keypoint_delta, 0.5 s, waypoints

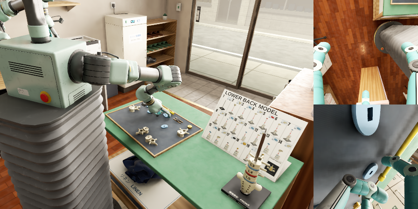R 66 760 1200, 52 81 28, 71 -59 38, 60, tips 0 28 102, 38 21 147, -38 21 147. L -580 325 1208, 0 100 0, 94 0 -34, 142, tips 0 82 147, 71 -41 147, -71 -41 147. Base. Camera 778, 2 49 87, 100 -3 0

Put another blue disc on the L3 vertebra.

R499504501504497501498503496t500500499i500500500m499500501 L500500500 B500500500
